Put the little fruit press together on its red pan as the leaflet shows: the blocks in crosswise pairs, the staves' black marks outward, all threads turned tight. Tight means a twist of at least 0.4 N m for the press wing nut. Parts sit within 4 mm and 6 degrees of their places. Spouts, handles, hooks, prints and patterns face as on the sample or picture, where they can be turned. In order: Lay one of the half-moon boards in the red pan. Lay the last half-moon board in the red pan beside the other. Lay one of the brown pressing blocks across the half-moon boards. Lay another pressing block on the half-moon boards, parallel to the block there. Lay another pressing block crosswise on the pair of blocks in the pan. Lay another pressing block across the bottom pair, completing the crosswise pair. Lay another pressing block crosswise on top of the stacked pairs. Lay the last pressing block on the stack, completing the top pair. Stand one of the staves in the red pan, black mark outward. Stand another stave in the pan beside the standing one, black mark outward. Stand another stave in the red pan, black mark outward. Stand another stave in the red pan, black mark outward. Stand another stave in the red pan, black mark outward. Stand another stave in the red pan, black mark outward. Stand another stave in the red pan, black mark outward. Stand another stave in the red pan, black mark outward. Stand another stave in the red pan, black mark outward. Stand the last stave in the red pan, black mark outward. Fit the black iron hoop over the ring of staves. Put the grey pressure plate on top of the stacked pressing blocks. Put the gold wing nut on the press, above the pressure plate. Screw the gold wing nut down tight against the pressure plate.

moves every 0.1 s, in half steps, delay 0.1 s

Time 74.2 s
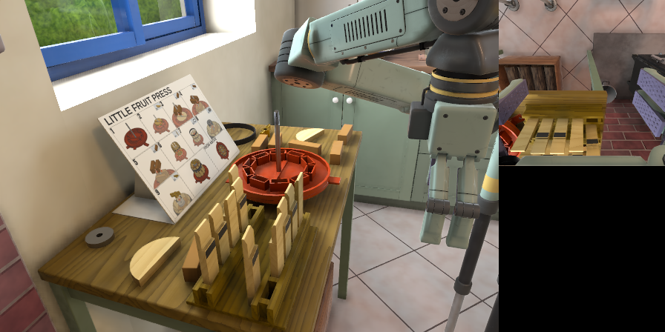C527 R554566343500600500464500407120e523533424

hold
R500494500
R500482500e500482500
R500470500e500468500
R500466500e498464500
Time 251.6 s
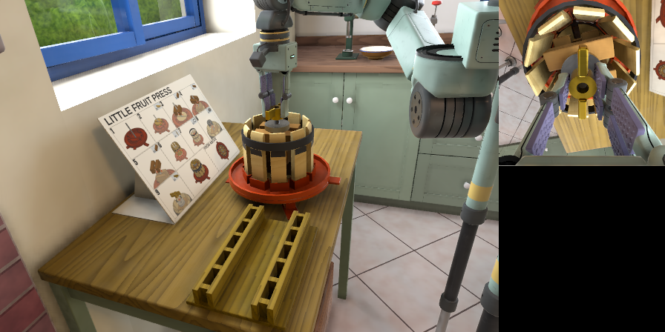C527 R511565452499600500430499571029e591520493

R498500500500612500500e498500500
R498500500498608500500e496502501
R500500500498570500500e498502500
R500498500498528500500
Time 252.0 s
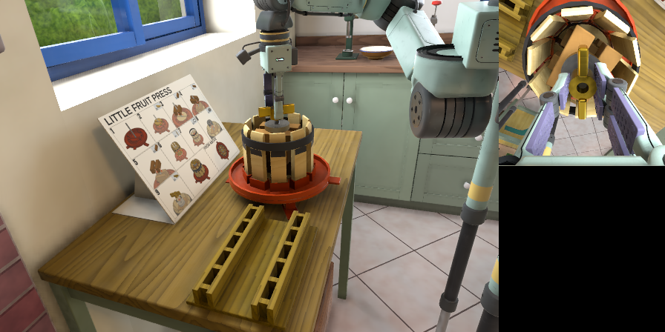C527 R511565452499600501498499600029e591519492

hold
hold
R500502500
R500506500498506500500
R500506500498544500500e497512505
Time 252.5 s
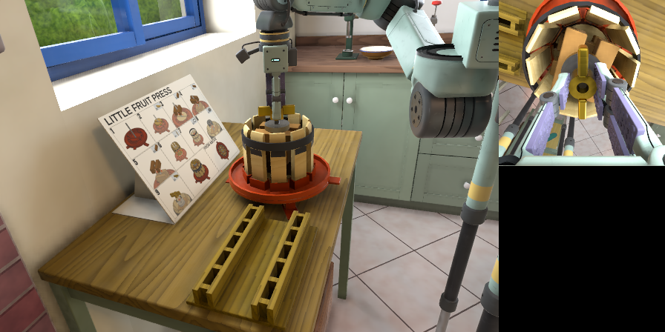C527 R511565452499600501504499600029e591519492

R498506500498584500500e500502500
R499506502498608500500e500500500
R500506502498604500500e495512505
R500506502498568500500e494520508
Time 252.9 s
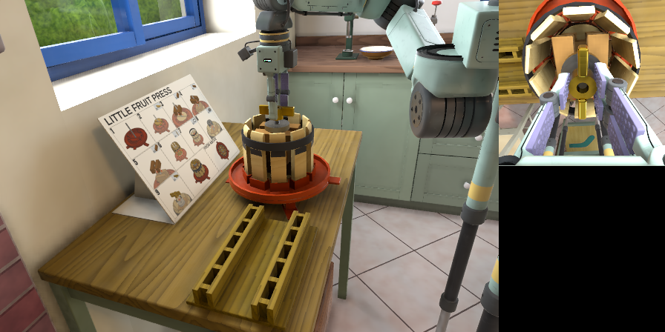C527 R511565452499600501559499581029e590519493

hold
R500506500498506500500
hold
hold
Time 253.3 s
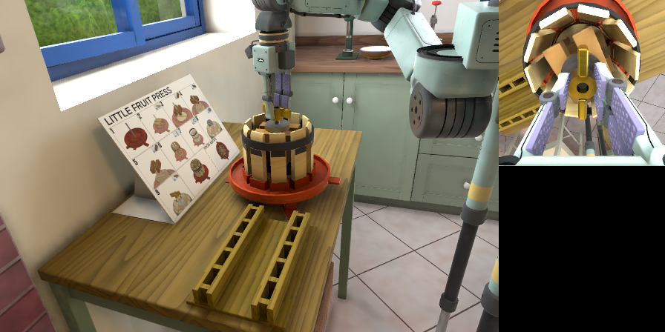C527 R511565452499600501574499567029e590520493

R500506502498500500514
R500504502498500500540
R500498500500500500540
R499492504500498500500
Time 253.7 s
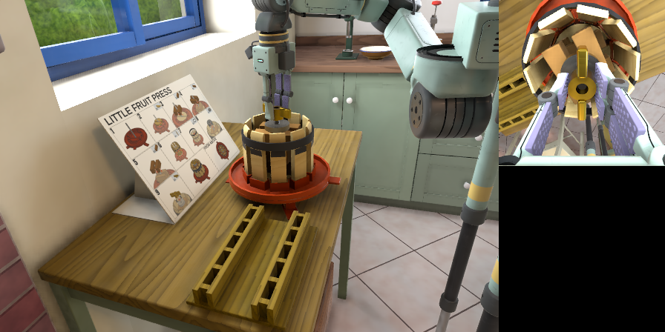C527 R511566452500600501574500567038e590521493

R491496529498486500500
R489502561498476499500
R502504574498470499500
R525502572500468500500
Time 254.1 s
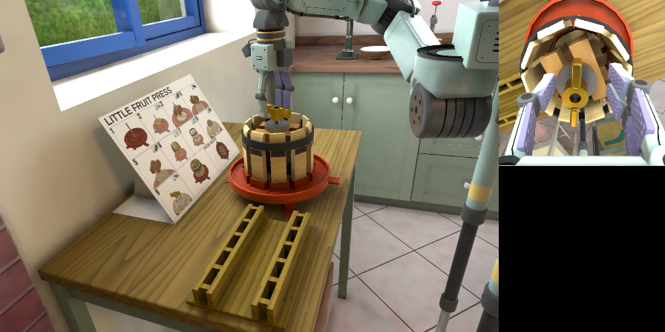C527 R510565460500600500566500575070e591525495

R544502551500466502500e556520502
R552500526502468500500e562498492
R550502493502468500500e549496492
R542502471502468500500
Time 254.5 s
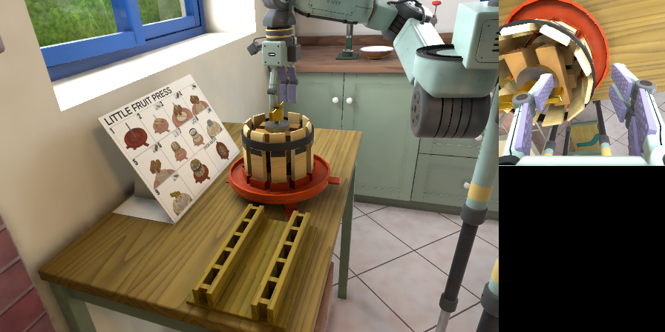C527 R518566469500600500547500588070e603528495

R521502451500468500500
R495500441500468498500
R467502444500468498500
R445502454500466500500
